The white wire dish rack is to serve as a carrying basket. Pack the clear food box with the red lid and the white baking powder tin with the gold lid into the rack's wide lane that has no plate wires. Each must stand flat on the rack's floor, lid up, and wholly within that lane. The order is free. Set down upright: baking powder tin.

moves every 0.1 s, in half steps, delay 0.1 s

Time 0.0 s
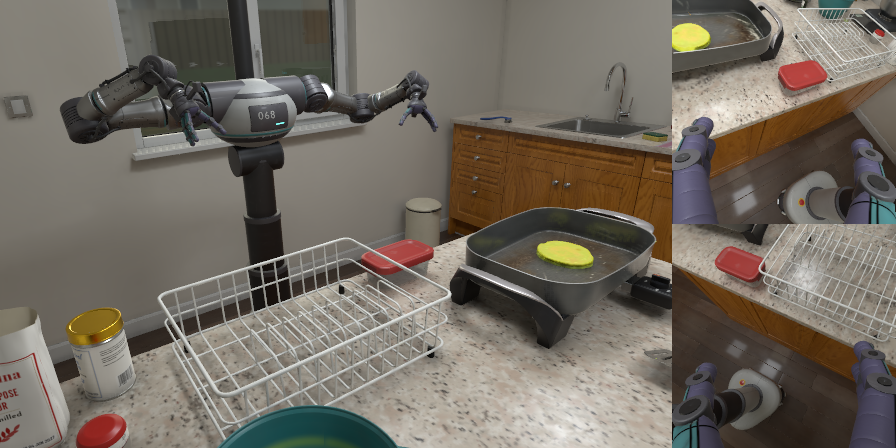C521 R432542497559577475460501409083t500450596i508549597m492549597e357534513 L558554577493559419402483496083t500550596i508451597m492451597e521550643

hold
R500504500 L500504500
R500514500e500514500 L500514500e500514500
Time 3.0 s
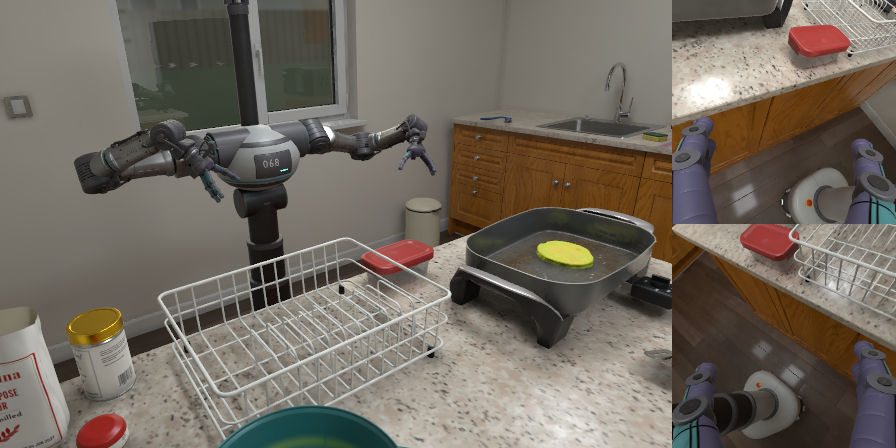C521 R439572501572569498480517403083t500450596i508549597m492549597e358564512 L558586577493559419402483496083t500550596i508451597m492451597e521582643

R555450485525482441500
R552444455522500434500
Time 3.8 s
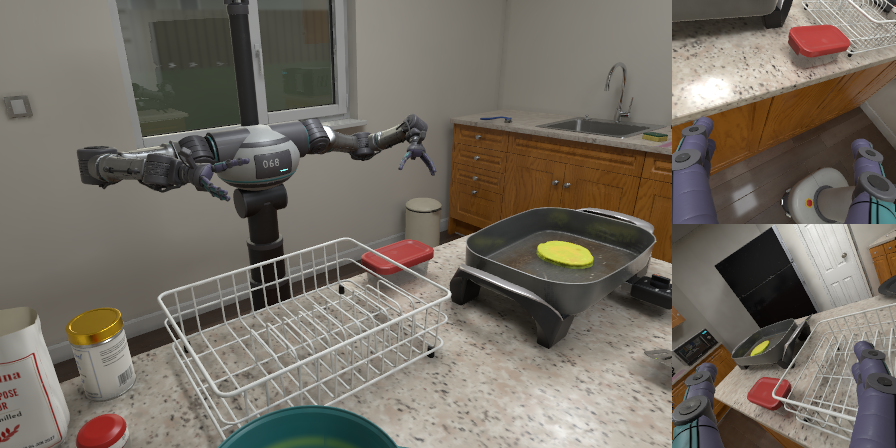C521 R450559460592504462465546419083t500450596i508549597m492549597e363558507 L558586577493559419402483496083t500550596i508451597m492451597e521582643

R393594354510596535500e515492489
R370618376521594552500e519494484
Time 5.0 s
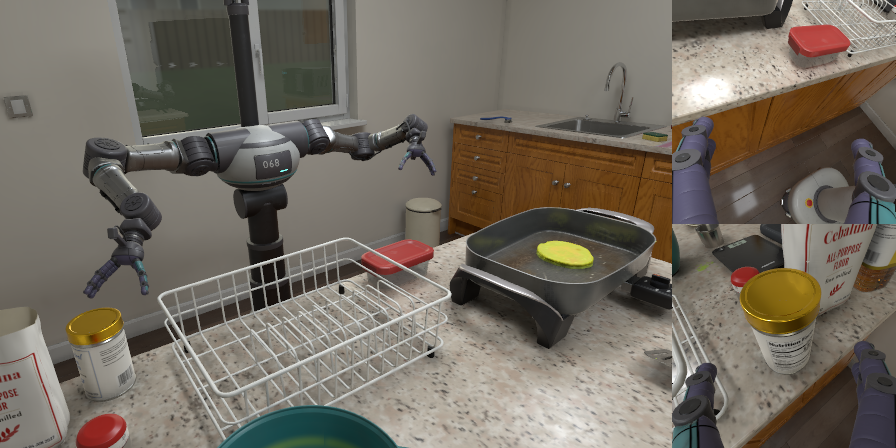C521 R403596426498555416400500502083t500450596i508549597m492549597e370554502 L558586577493559419402483496083t500550596i508451597m492451597e521582643

R498518472
R497538442
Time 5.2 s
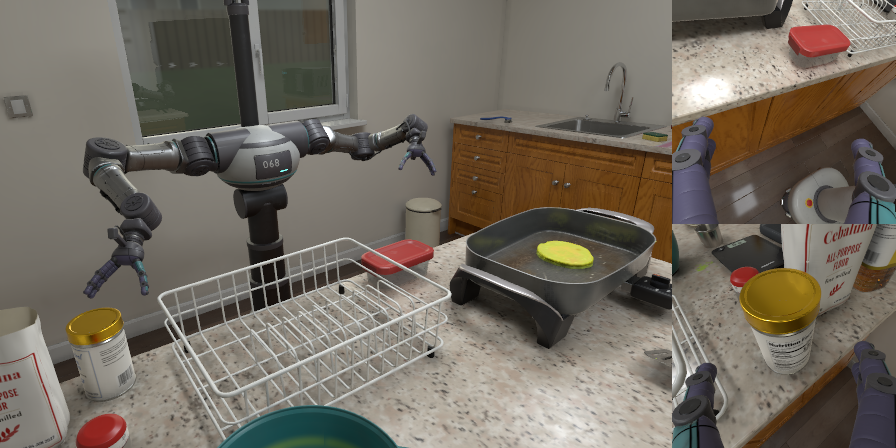C521 R403596425498555416400500502083t500450596i508549597m492549597e370554502 L558586577493559419402483496083t500550596i508451597m492451597e521582643

R498546430
R499542432
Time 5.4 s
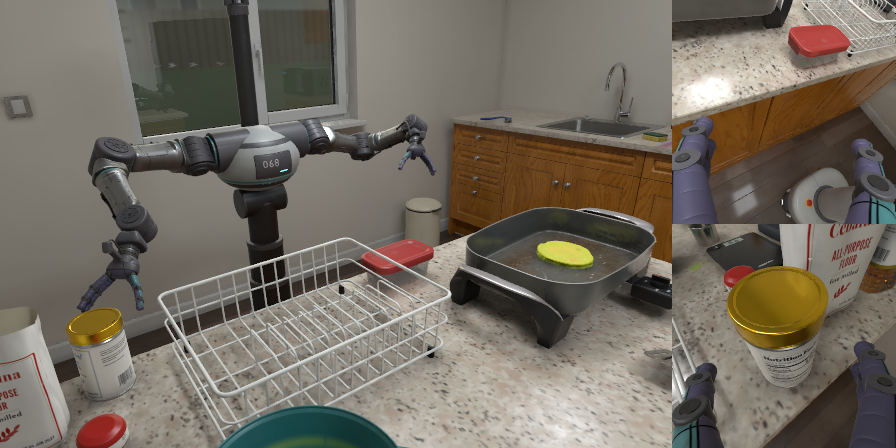C521 R402601418498555416400500502083t500450596i508549597m492549597e376554498 L558586577493559419402483496083t500550596i508451597m492451597e521582643

R497534444
R498524459
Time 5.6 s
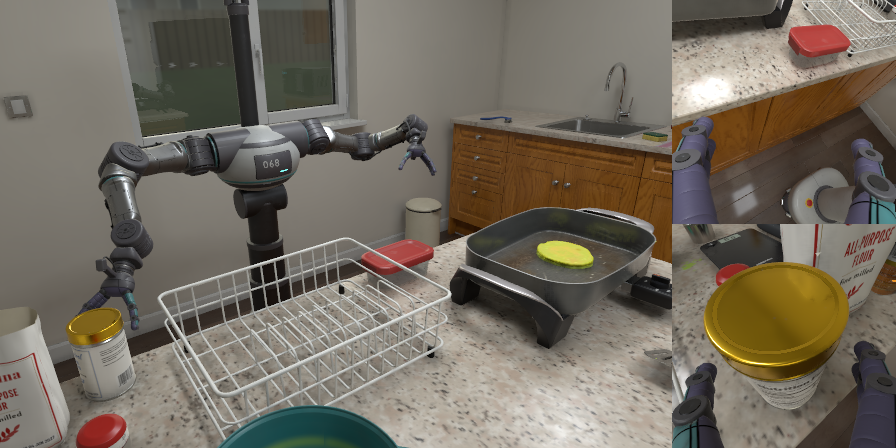C521 R402606411498555416400500502083t500450596i508549597m492549597e384556494 L558586577493559419402483496083t500550596i508451597m492451597e521582643

R500512476
hold
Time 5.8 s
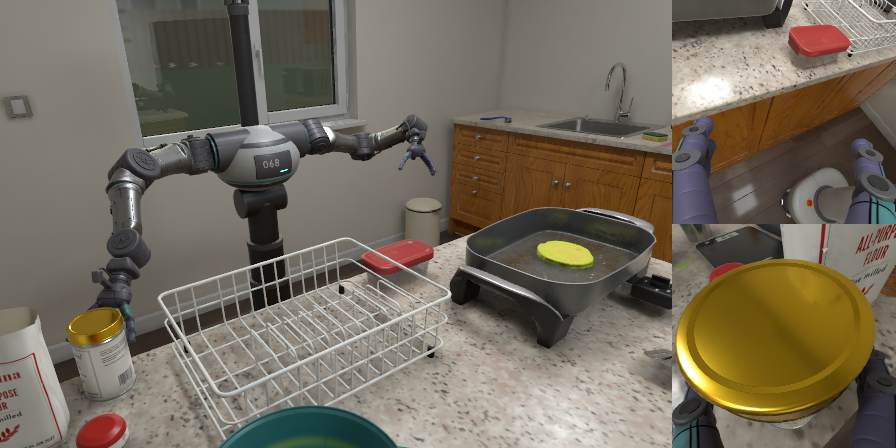C521 R402608407498555416400500502083t500450596i508549597m492549597e390559492 L558586577493559419402483496083t500550596i508451597m492451597e521582643

hold
Rt500502500i500498500m500498500
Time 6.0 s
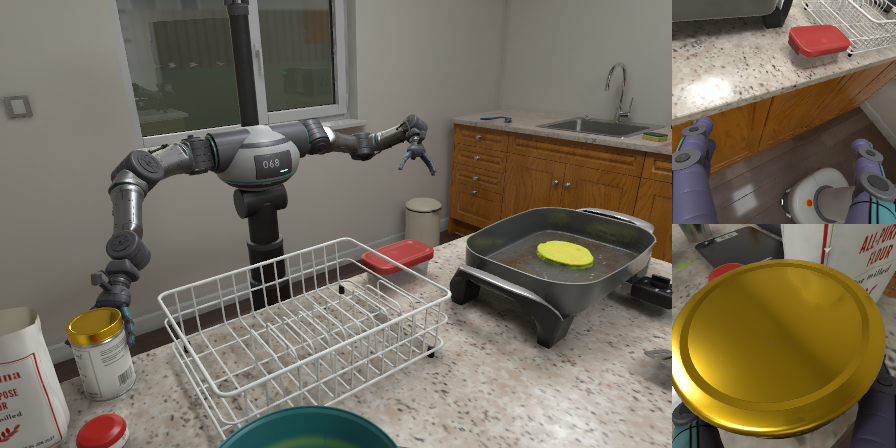C521 R402608406498555416400500502083t500450596i508549597m492549597e392560491 L558586577493559419402483496083t500550596i508451597m492451597e521582643

Rt500505500i500495500m500495500
Rt500508500i500492500m500492500
Rt500510500i500490500m500490500
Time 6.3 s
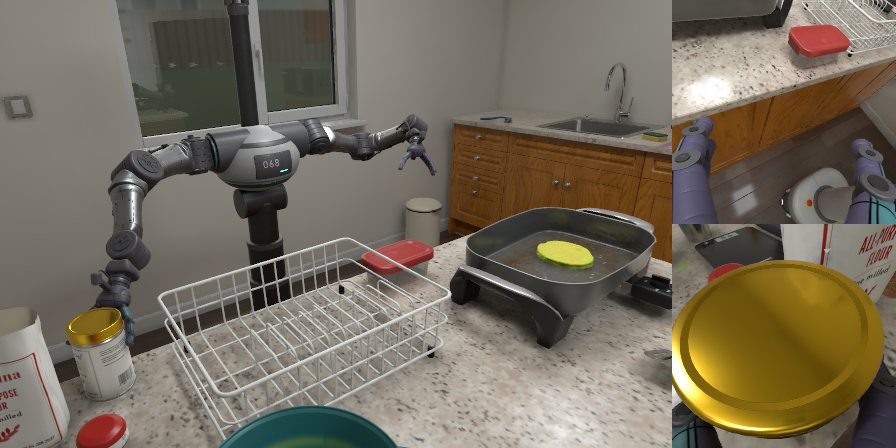C521 R402608406498555416400500502080t500454596i508545597m492545597e392560491 L558586577493559419402483496083t500550596i508451597m492451597e521582643

Rt500510500i500489500m500490500
Rt500499500i500499500m500496500
Rt500510503i500492502m500493502
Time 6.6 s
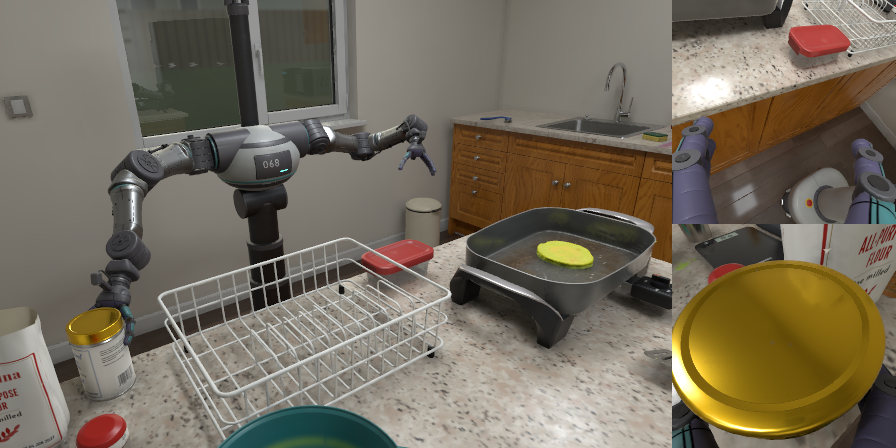C521 R402608406498555416400500502073t500457596i508541597m492540597e392560491 L558586577493559419402483496083t500550596i508451597m492451597e521582643

Rt500524502i500483502m500485502
Rt500533499i500476500m500477500
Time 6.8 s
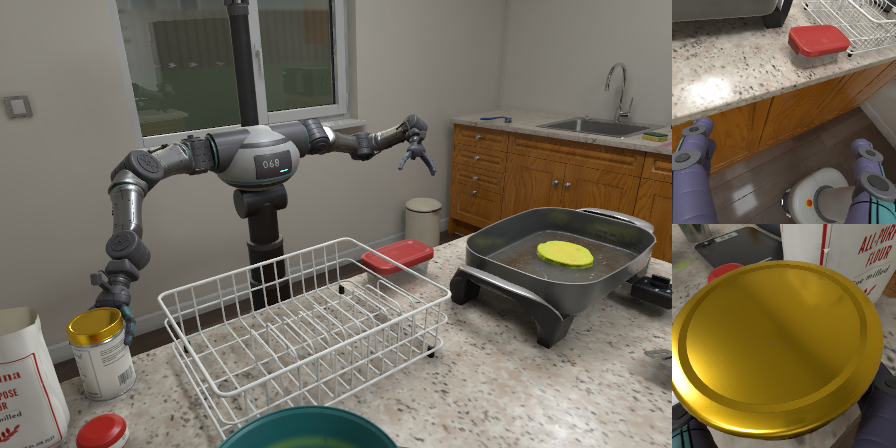C521 R402608406498555416400500502073t500456596i508541597m492540597e392560491 L558586577493559419402483496083t500550596i508451597m492451597e521582643

Ri500475500
Rt500532497i500473499m500475499
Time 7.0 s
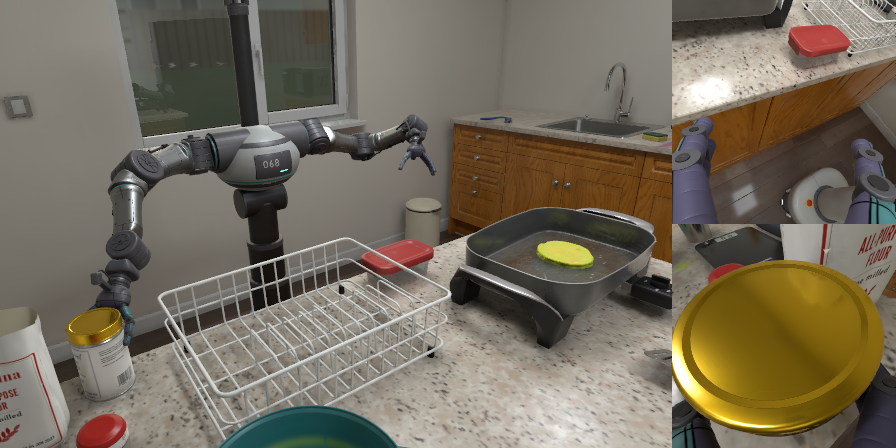C521 R402608406498555416400500502070t500458597i508541597m492539597e392560491 L558586577493559419402483496083t500550596i508451597m492451597e521582643

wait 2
R501472502
R500444504
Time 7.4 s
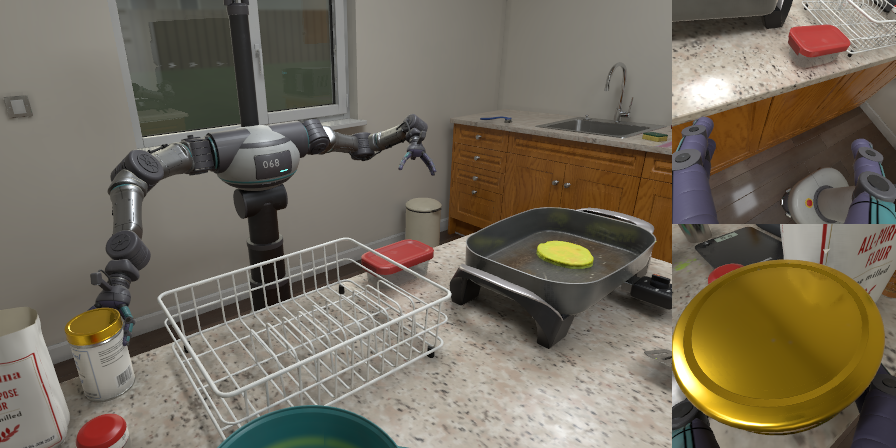C521 R402608406498555416400500502070t500459597i508541597m492539597e392560491 L558586577493559419402483496083t500550596i508451597m492451597e521582643

R500420504
R500406504
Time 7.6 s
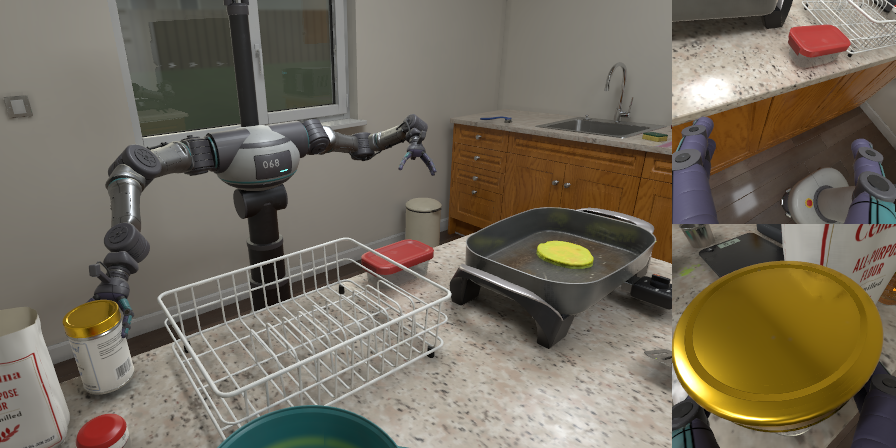C521 R402603407498555416400500502070t500459597i508541597m492539597e390556492 L558586577493559419402483496083t500550596i508451597m492451597e521582643

R501398506
R504396509500498500500
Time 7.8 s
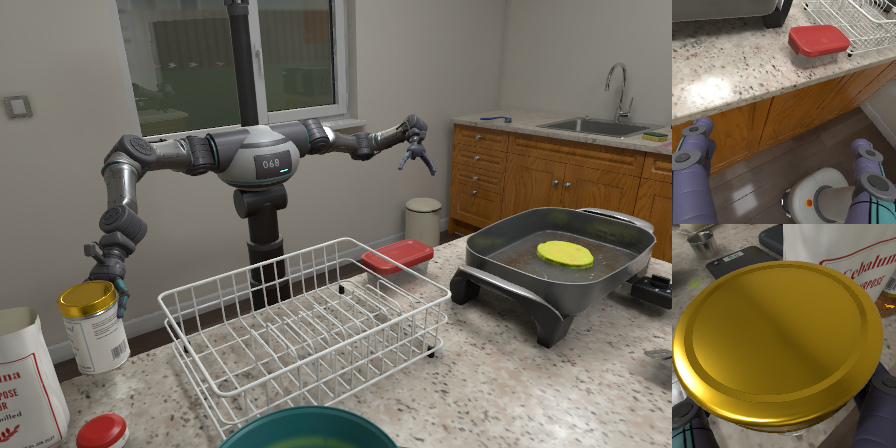C521 R402593407498555416400500502070t500459597i508541597m492539597e388551493 L558586577493559419402483496083t500550596i508451597m492451597e521582643

R521404516500490500500
R543420526500480500500
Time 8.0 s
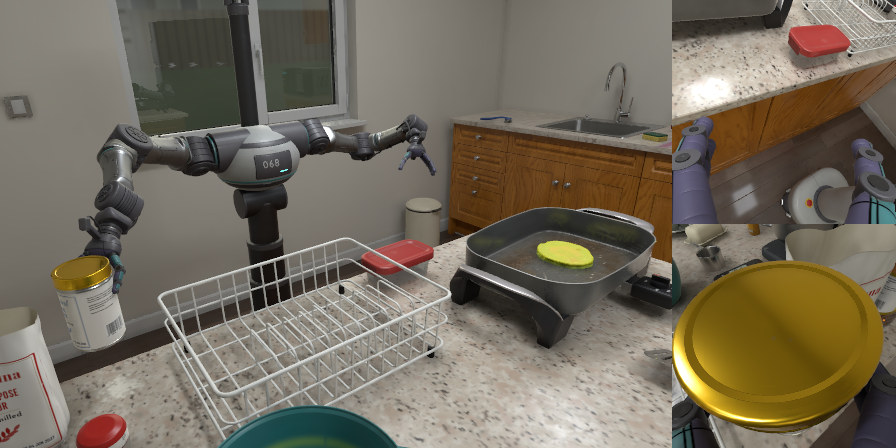C521 R403582408499555416400500502070t500459597i508541597m492539597e387546496 L558586577493559419402483496083t500550596i508451597m492451597e521582643

R564452532500472500500
R577482536500466500500
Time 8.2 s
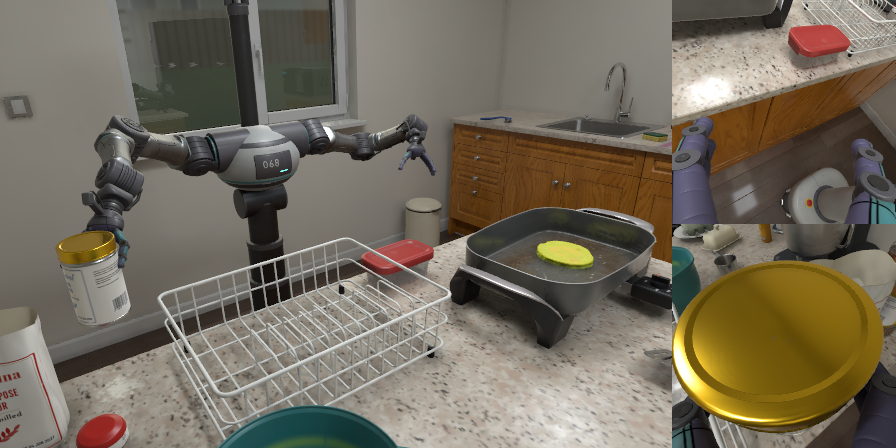C521 R407573411505555416400500495070t500459597i508541597m492539597e385542498 L558586577493559419402483496083t500550596i508451597m492451597e521582643

R584498537500464500500
R584500537500464500500
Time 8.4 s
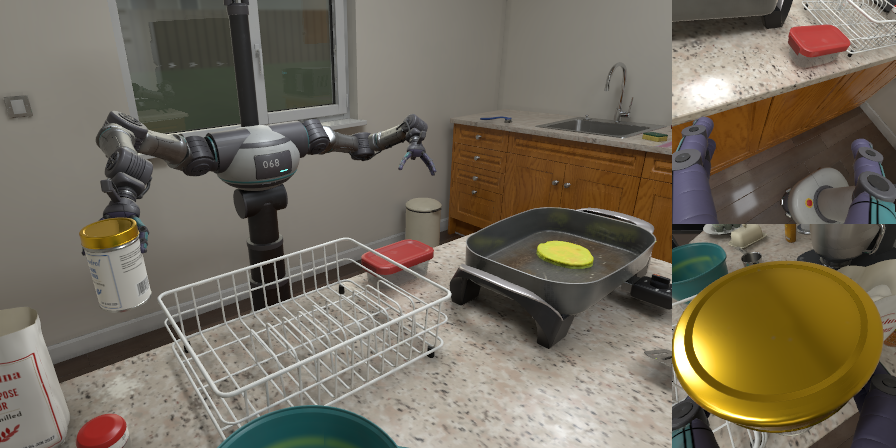C521 R415571414515555418402500482070t500459597i508541597m492539597e384540499 L558586577493559419402483496083t500550596i508451597m492451597e521582643

R583500538499462498500
R583500538499462498500
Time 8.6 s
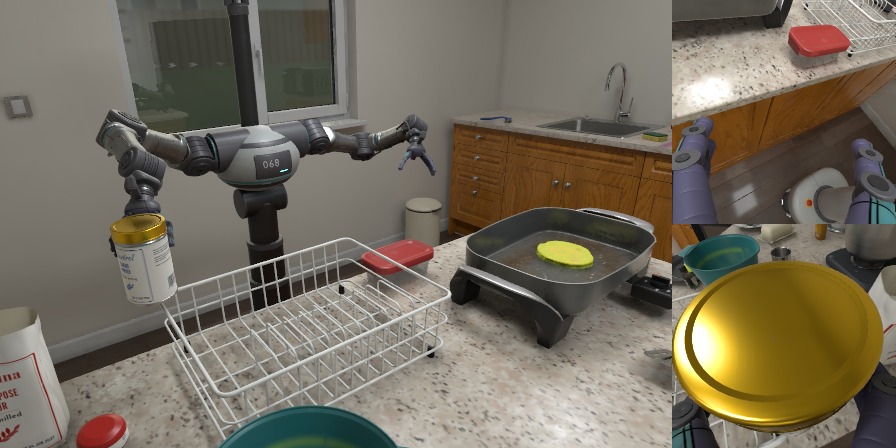C521 R425571419526555420405500469070t500459597i508541597m492539597e384539499 L558586577493559419402483496083t500550596i508451597m492451597e521582643

R580502537500466500500
R571502533500470500500
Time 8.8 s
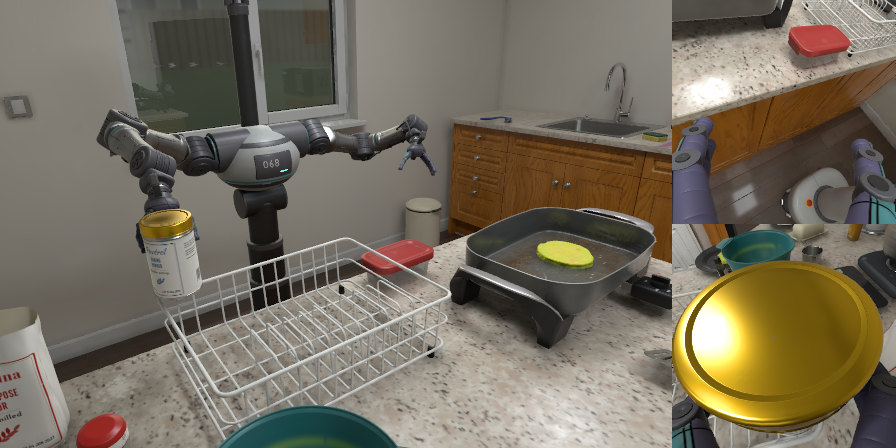C521 R434571423537554425410500456070t500459597i508541597m492539597e385539499 L558586577493559419402483496083t500550596i508451597m492451597e521582643

R543500520500480500500
R515498508
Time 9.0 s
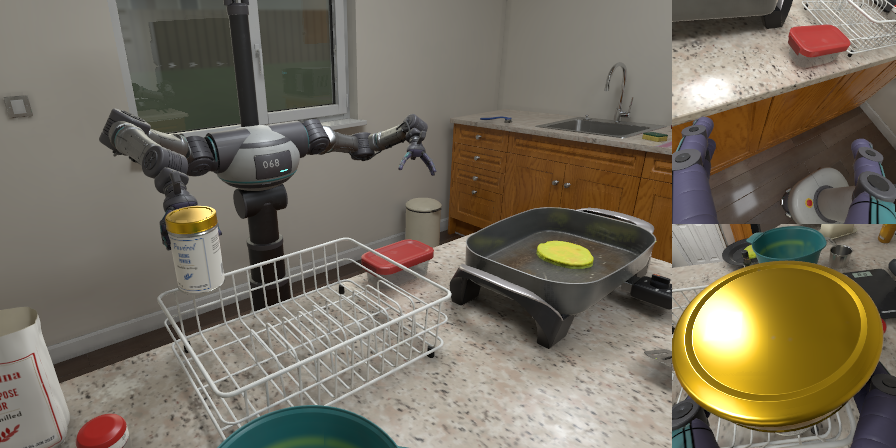C521 R442571426545555429416500446070t500459597i508541597m492539597e386539498 L558586577493559419402483496083t500550596i508451597m492451597e521582643

R501498502
hold
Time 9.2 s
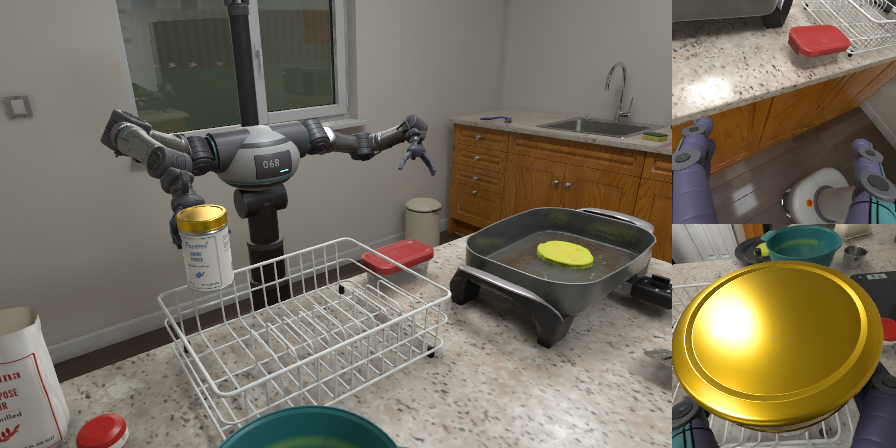C521 R444571427548555431418500443070t500459597i508541597m492539597e387539498 L558586577493559419402483496083t500550596i508451597m492451597e521582643

R499504498
R504532494
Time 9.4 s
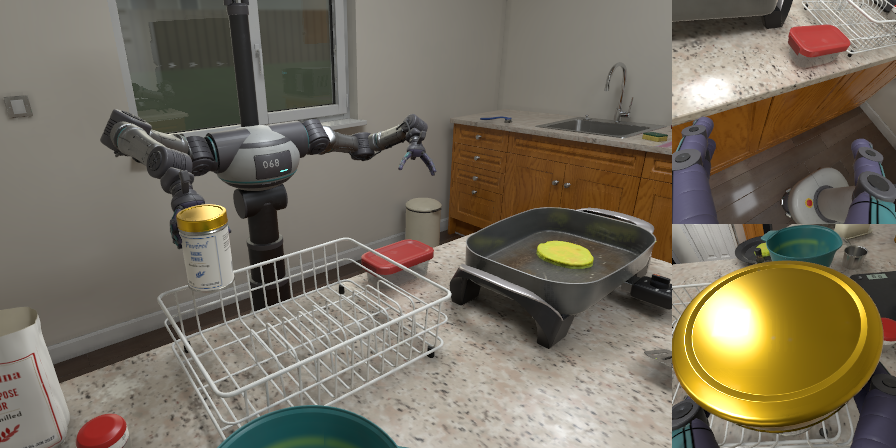C521 R444571428548555431418500443070t500459597i508541597m492539597e387539498 L558586577493559419402483496083t500550596i508451597m492451597e521582643

R507562488
R510584484
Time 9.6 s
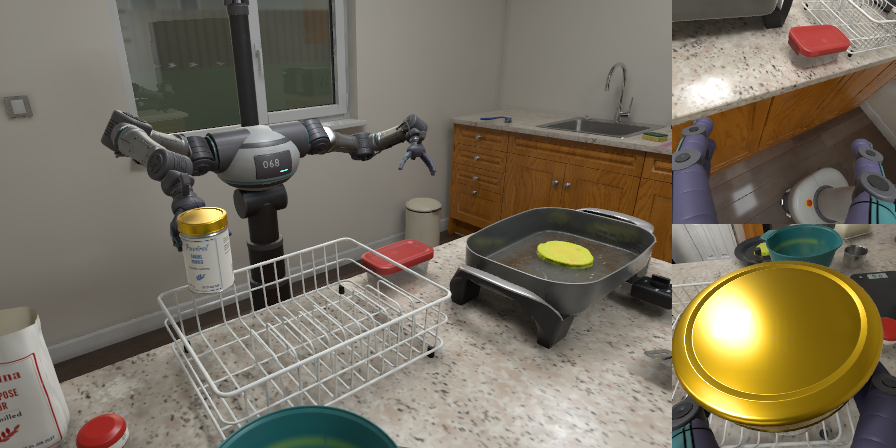C521 R444574427548555431418500443070t500459597i508541597m492539597e388540497 L558586577493559419402483496083t500550596i508451597m492451597e521582643

R512590483
R507584488
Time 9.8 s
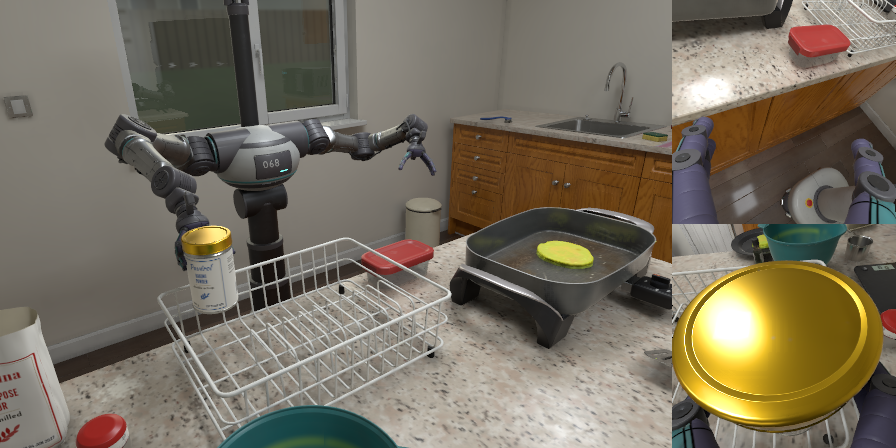C521 R445583425547555431418500443070t500459597i508541597m492539597e391543495 L558586577493559419402483496083t500550596i508451597m492451597e521582643

R504572494
R499556498
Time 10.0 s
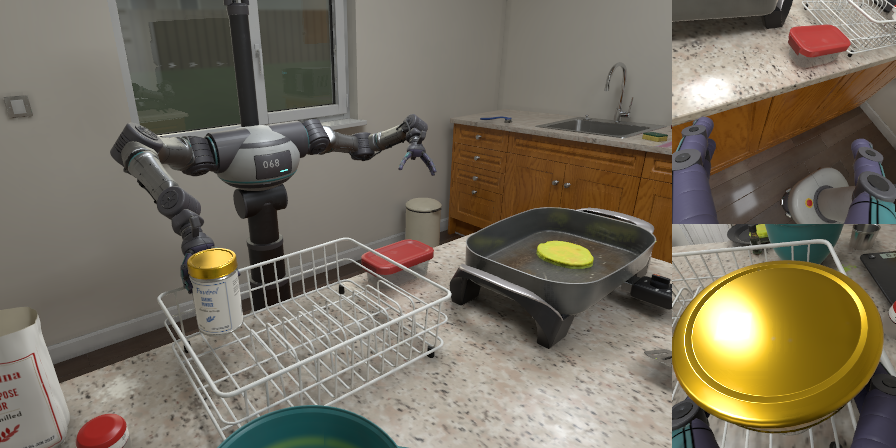C521 R446593424548555431418500443070t500459597i508541597m492539597e393548493 L559586577493559419402483496083t500550596i508451597m492451597e521582643

R498540501t500524500i500479501m500481500
R500520500t500508501i500493501m500493501
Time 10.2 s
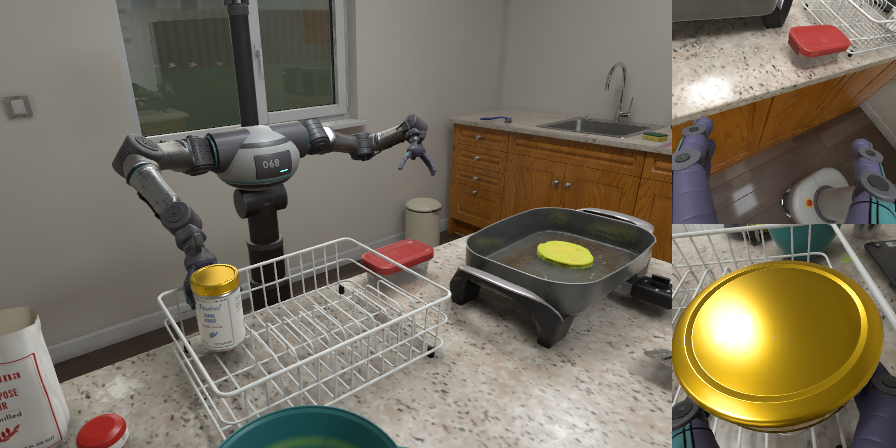C521 R446599423548555431418500443070t500459597i508541597m492539597e393553492 L558586577493559419402483496083t500550596i508451597m492451597e521582643

R500506500t500499500i500501500m500501500
hold
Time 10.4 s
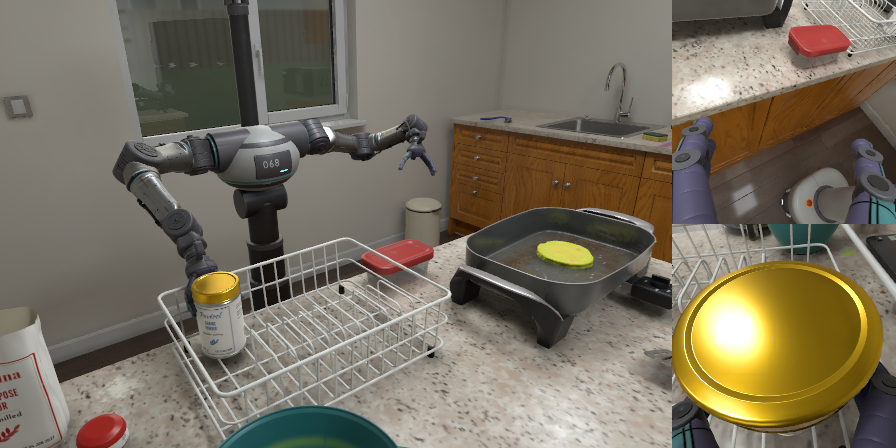C521 R446602423547555431418500443071t500458596i508541597m492540597e393555491 L558586577493559419402483496083t500550596i508451597m492451597e521582643

Ri500501500m500501500
Rt500500501i500501500m500501500
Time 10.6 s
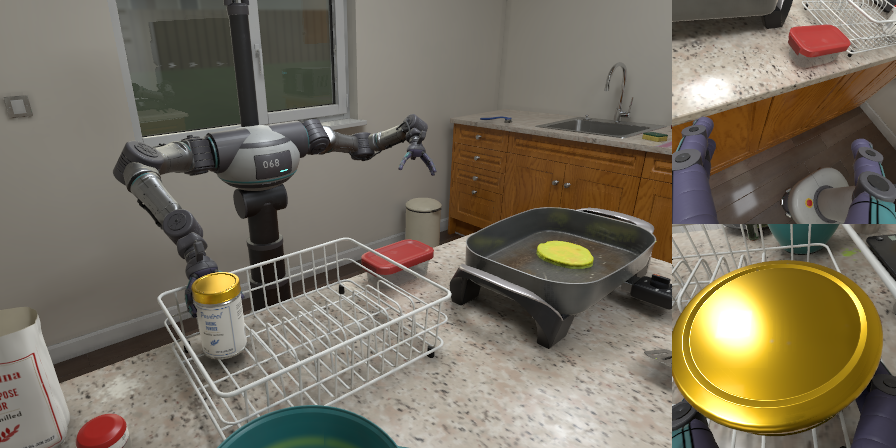C521 R446602423548555431418500443075t500456596i508543597m492541597e393556491 L558586577493559419402483496083t500550596i508451597m492451597e521582643

Rt500498500i500503500m500503500
Rt500494499i500505500m500506500
Rt500496499m500505500
Rt500498500i500501500
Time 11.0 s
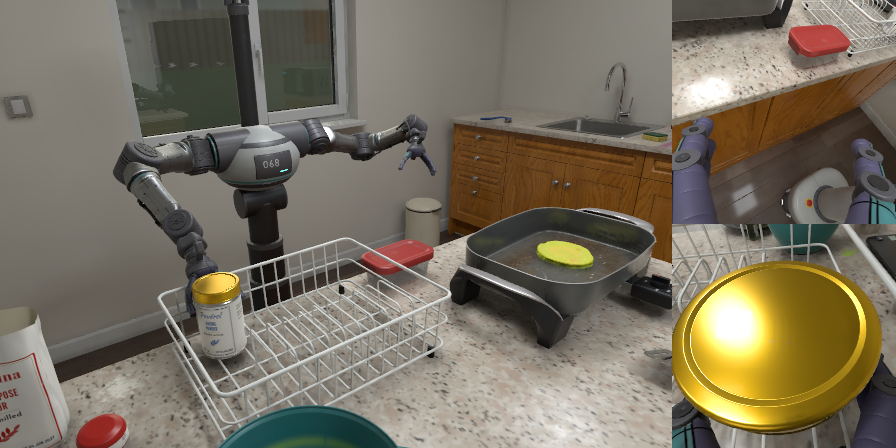C521 R446602423548555431418500443080t500454596i508546597m492544597e393556491 L558586577493559419402483496083t500550596i508451597m492451597e521582643

hold
hold
hold
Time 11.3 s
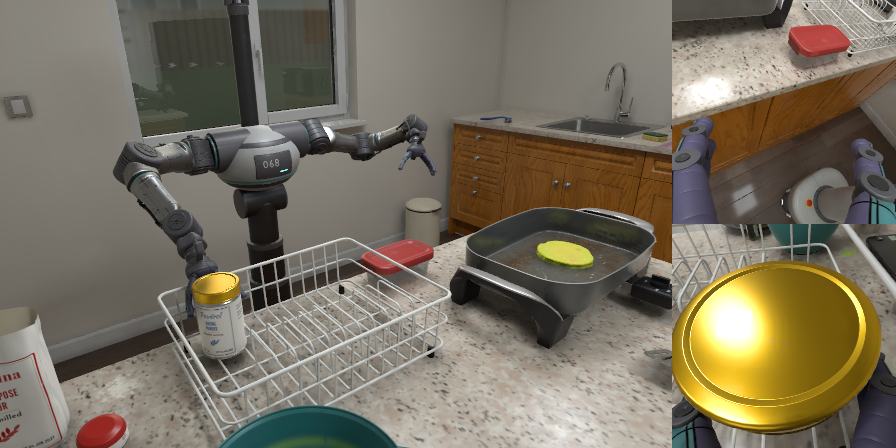C521 R446602423547555431418500443083t500451596i508547597m492547597e393556491 L558586577493559419402483496083t500550596i508451597m492451597e521582643

R484478523t500499500i500502500m500501500
R471456545498500501500i500503500m500502500
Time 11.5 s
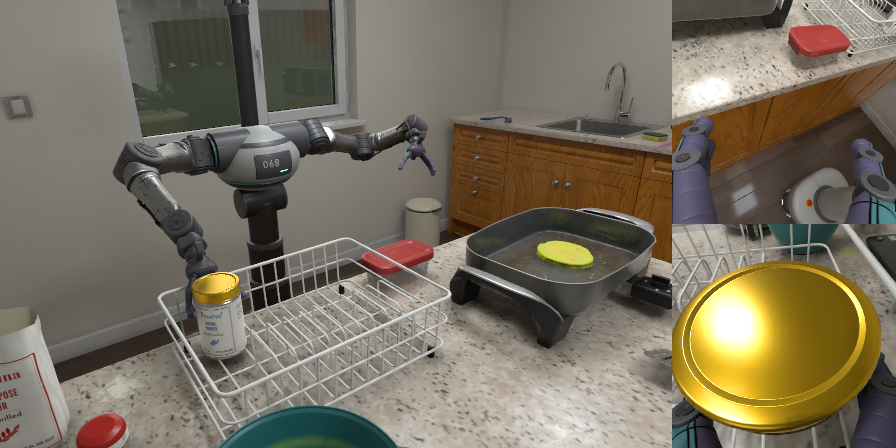C521 R446602424547555431418500443083t500452596i508547597m492547597e393556491 L559586577493559419402483496083t500550596i508451597m492451597e521582643

R472442558493498503500t500499500
R486442560486496509500
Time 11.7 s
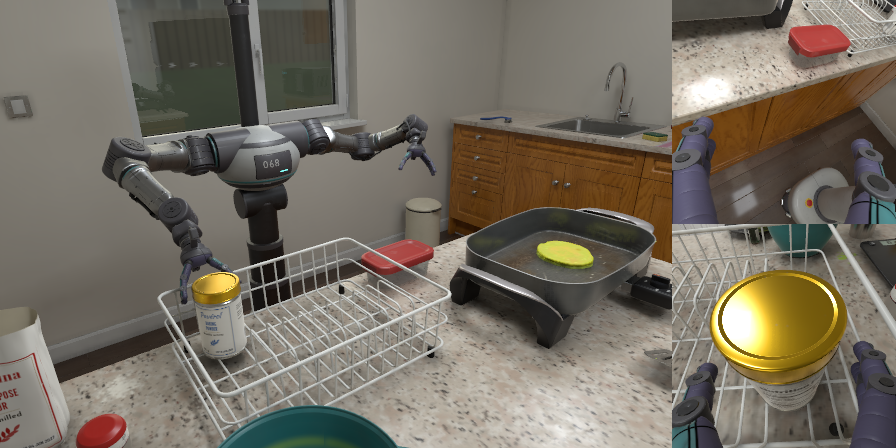C521 R442596429547554430418499443083t500451596i508549597m492549597e386553494 L558586577493559419402483496083t500550596i508451597m492451597e521582643

R509450551480492514500
R525458543476490518500
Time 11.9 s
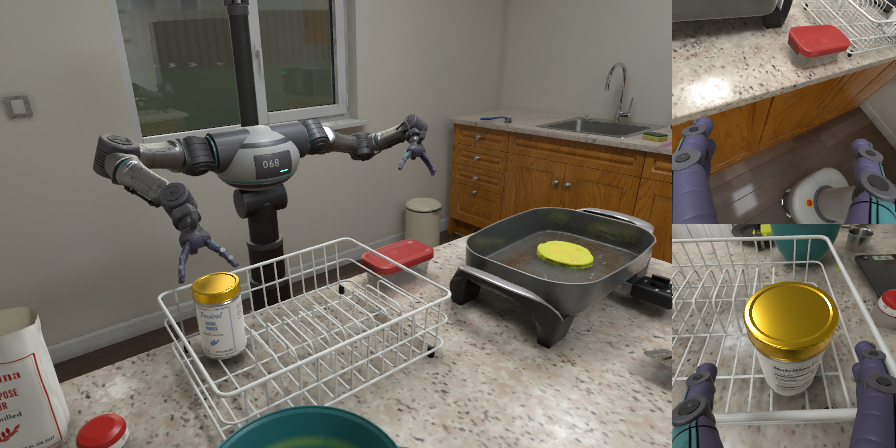C521 R442590436547551428419492442083t500450596i508550597m492549597e379552497 L558586577493559419402483496083t500550596i508451597m492451597e521582643

R532462540472490520500
R536462538471490518500
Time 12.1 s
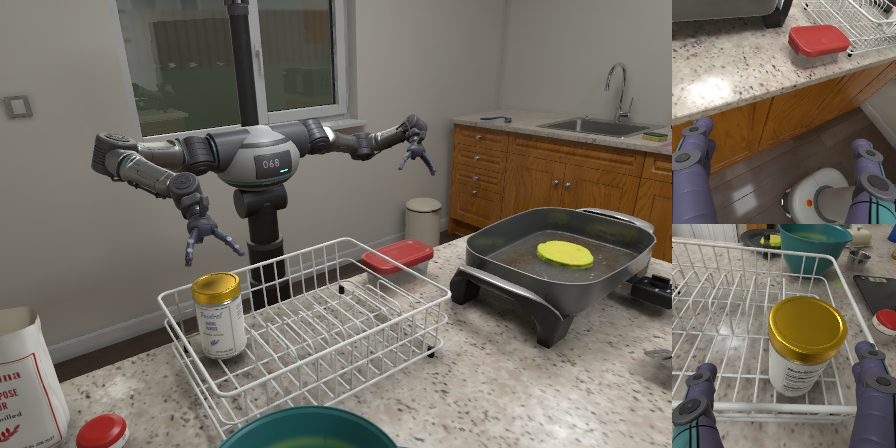C521 R445585440546548425422481440083t500450596i508550597m492549597e378551498 L558586577493559419402483496083t500550596i508451597m492451597e521582643

R536462538471490518500
R537460540471490518500 L498500496501500497500
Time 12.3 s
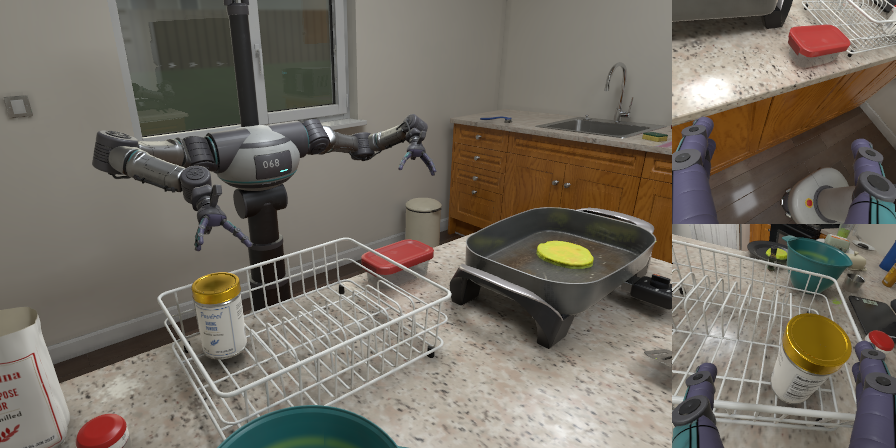C521 R449581444546542422426469440083t500450596i508550597m492549597e379549498 L558586577493559419402483496083t500550596i508451597m492451597e521582643

R538460542472490520500 L499504474502506486500
R539460544472490520500e522482496 L497508448502512472500
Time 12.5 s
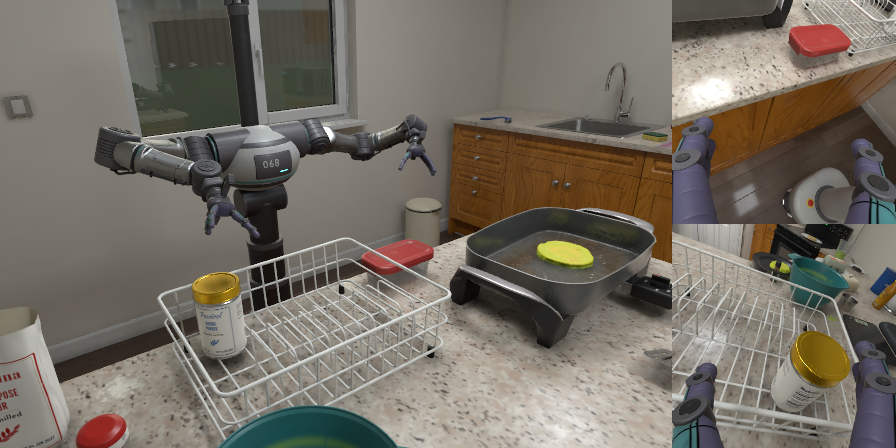C521 R453577449546537419431457442083t500450596i508550597m492549597e381547498 L558586576494559420401485496083t500550596i508451597m492451597e521582643

R540462543471490518500e527480496 L498508436504514467500
R541464545471490518500 L499508434503514465500
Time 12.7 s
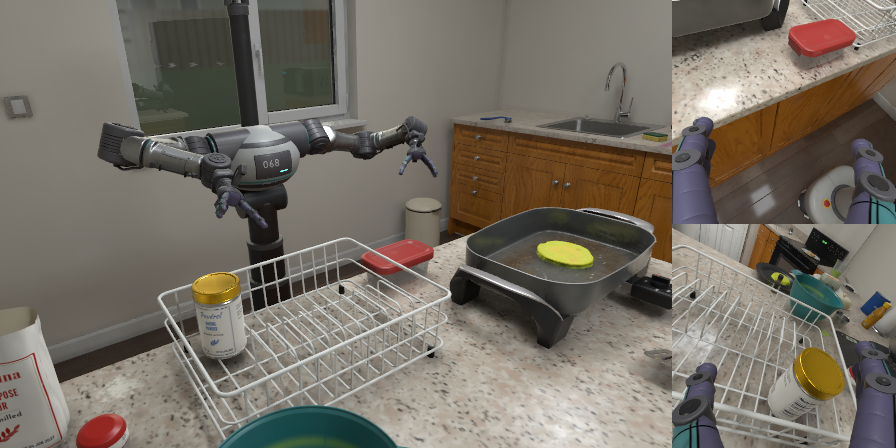C521 R457573453546531417437446444083t500450596i508550597m492549597e383545497 L558588569497561420400497501083t500550596i508451597m492451597e523581642

R542464546472490520500 L499508434503514465500
R544468545472490520500 L499506434503512465500
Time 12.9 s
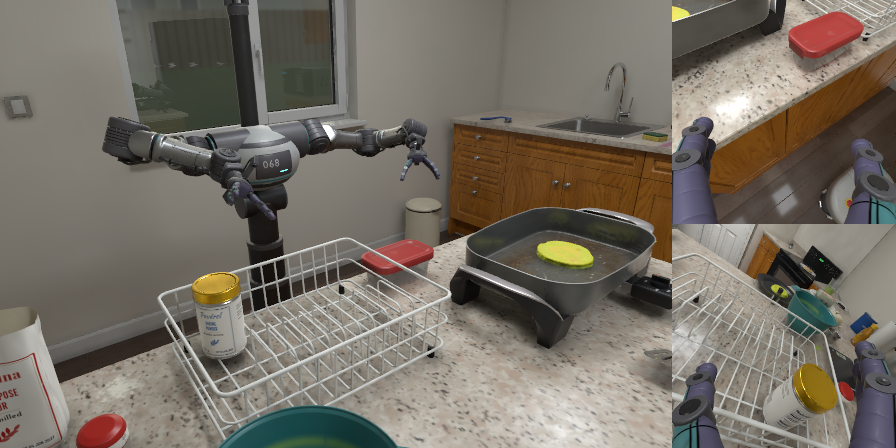C521 R461569458548525416443436448083t500450596i508550597m492549597e387542497 L558588562501562422401510507083t500550596i508451597m492451597e526578640

R544474545471490518500 L499506434504512467500
R546478545471490518500 L499506434504514467500
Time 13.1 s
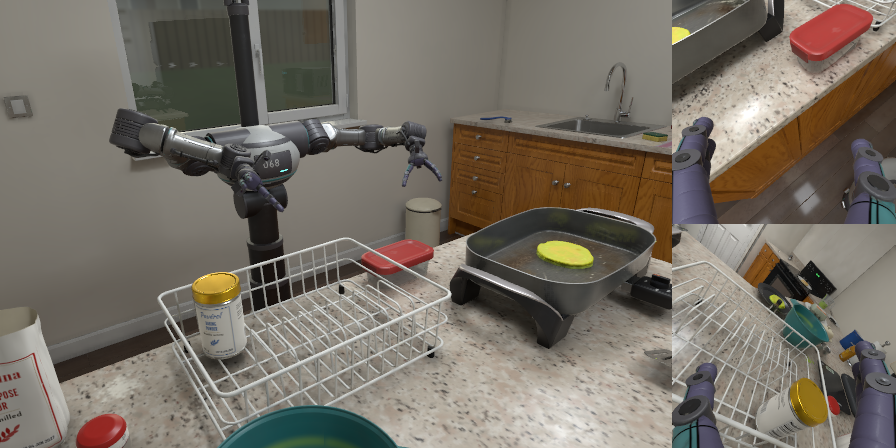C521 R466565463549520415449427454083t500450596i508550597m492549597e392538497 L559589555505563422403522511083t500550596i508451597m492451597e529573637

R548482546472490520500 L501504433503514465500
R549488547472490520500 L501500433503514465500
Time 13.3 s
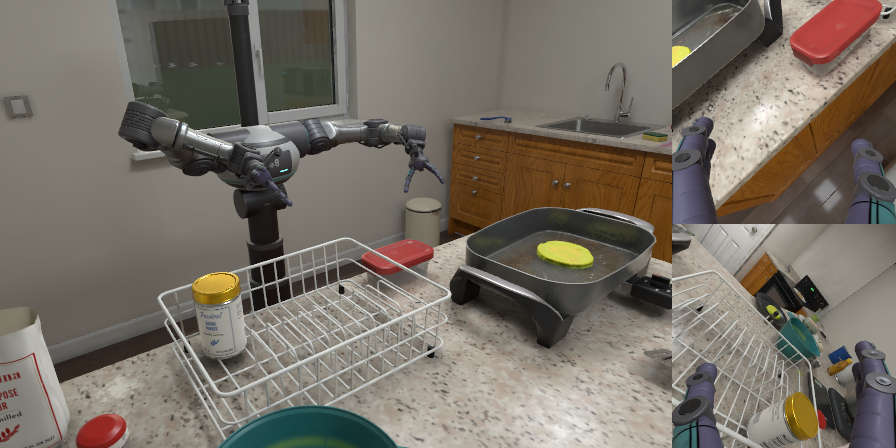C521 R471563468551514415456419460083t500450596i508550597m492549597e397535498 L559590548509563423407534517083t500550596i508451597m492451597e532568633

R551498547473490517500 L500500431503514465500
R552506544473490517500e570496507 L500500431503512465500
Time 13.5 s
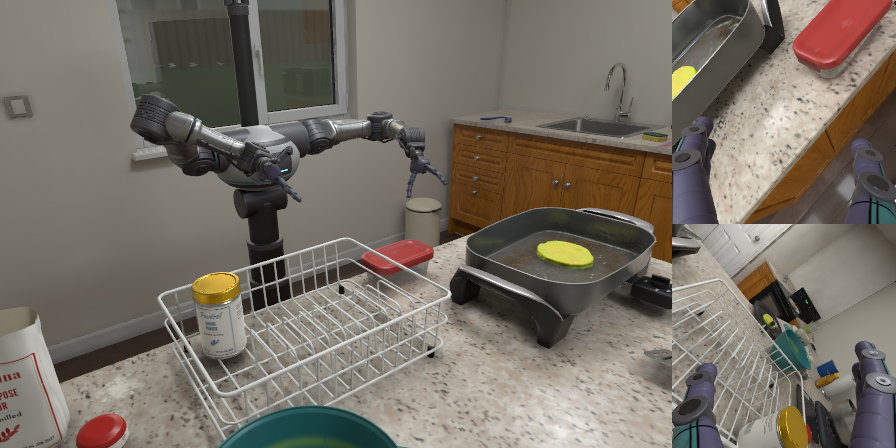C521 R476562473553509416464412468083t500450596i508550597m492549597e404532499 L559590541513563424414545522083t500550596i508451597m492451597e535562628

R556518542471490518500 L500500431504512467500
R557532541472490520500 L500498431504514467500
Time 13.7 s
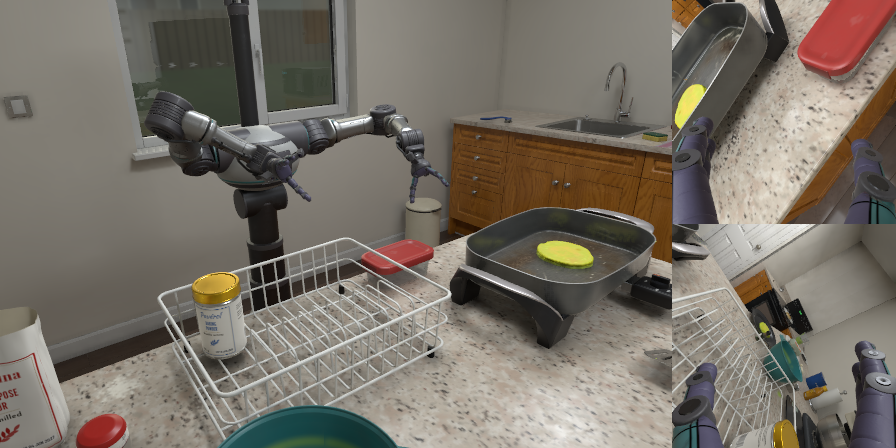C521 R482563478556504417471407476083t500450596i508550597m492549597e411531500 L559590533518562424421555527083t500550596i508451597m492451597e538556621

R560550538472490520500 L500496431503514465500
R563564534473490517500 L498496430503514465500
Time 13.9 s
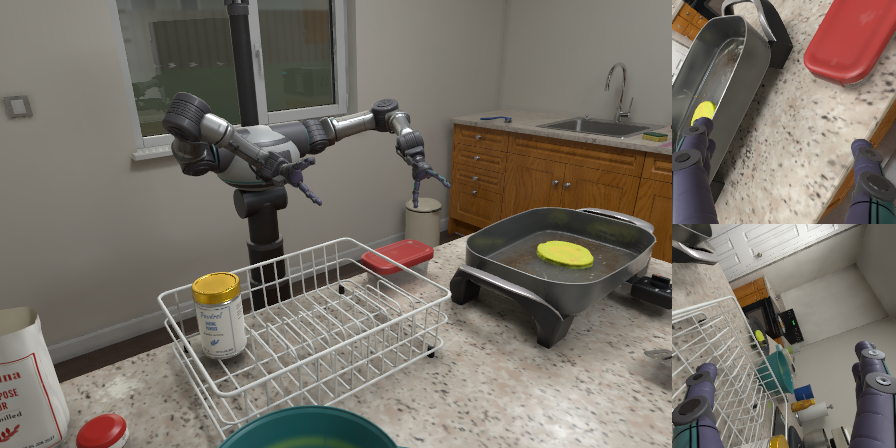C521 R489567482559499419479403485083t500450596i508550597m492549597e420532501 L559590526521561424430564532083t500550596i508451597m492451597e539552613

R562572532475490517500 L498494430504514467500
R559574530475492517500 L498494430504514467500
